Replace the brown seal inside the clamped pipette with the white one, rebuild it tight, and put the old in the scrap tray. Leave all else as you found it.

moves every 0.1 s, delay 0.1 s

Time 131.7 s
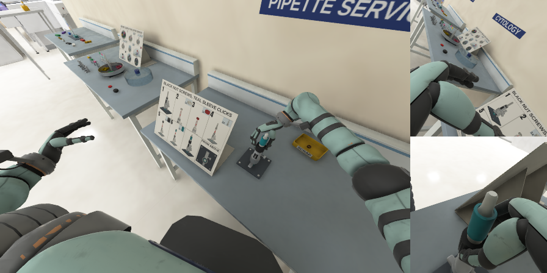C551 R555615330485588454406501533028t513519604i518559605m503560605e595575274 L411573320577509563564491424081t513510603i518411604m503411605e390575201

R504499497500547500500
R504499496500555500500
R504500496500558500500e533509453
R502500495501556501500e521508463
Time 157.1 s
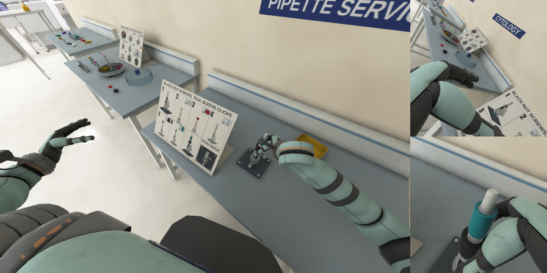C551 R555615330462587531564501577080t513490603i518589604m504589605e607597246 L411573320577509563564491424081t513510603i518411604m503411605e390575201

R510495491
R514494488
R517491485500499500500
R516483485500498499500
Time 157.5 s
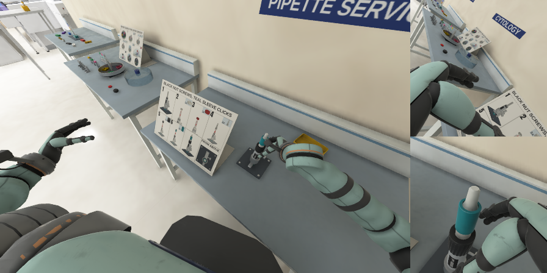C551 R558614327462587531564501577080t513490603i518589604m504589605e610596242 L411573320577509563564491424081t513510603i518411604m503411605e390575201

R514473485499497498500
R512463485497495497500e520472501
R511456485497493496500
R510453485497493495500
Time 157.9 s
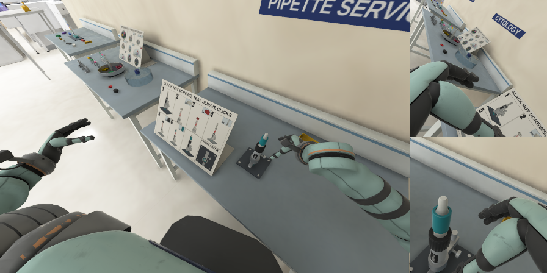C551 R565603320463589528560500580080t513490603i518589604m504589605e618588239 L411573320577509563564492424081t513510603i518411604m503411605e390575201

R510454486497493496500
R509460488497494497500
R506470490498495497500
R503484495
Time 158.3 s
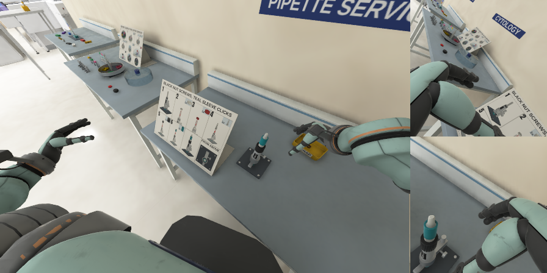C551 R569584314466592521552500585080t513490603i518589604m504589605e625573240 L411573320577509563564491424081t513510603i518411604m503411605e390574201

R501494499
hold
hold
hold
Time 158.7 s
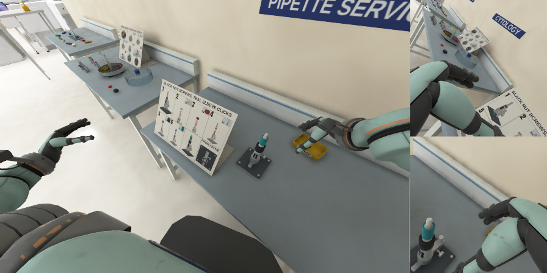C551 R570581313467592519550500587080t513490603i518589604m504589605e626569240 L411573320577509563564491424081t513510603i518411604m503411605e390574201

hold
hold
hold
hold
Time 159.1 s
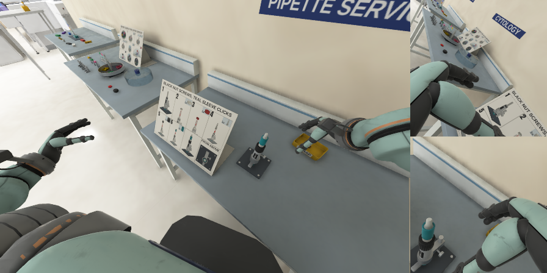C551 R570581313467592519550500587080t513490603i518589604m504589605e626569240 L411573320577509563564491424081t513510603i518411604m503411605e390574201

hold
hold
hold
hold
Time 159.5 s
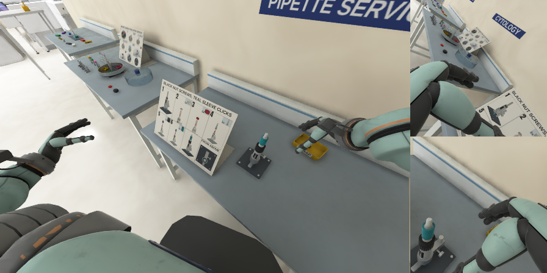C551 R570581313467592519550500587080t513490603i518589604m504589605e626569240 L411573320577509563564491424081t513510603i518411604m503411605e390574201

done
